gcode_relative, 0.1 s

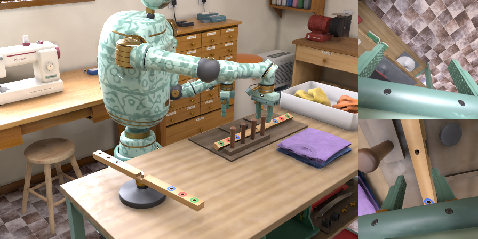R 597 -51 875, 0 0 -100, -82 57 0, 45. L 377 339 735, 0 0 -100, 0 100 0, 110. Base. Camera 665 -1674 1552, -24 89 -40, 97 26 0

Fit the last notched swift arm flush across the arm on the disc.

T1 G91 G1 X-2.0 Y0.7 Z-1.9
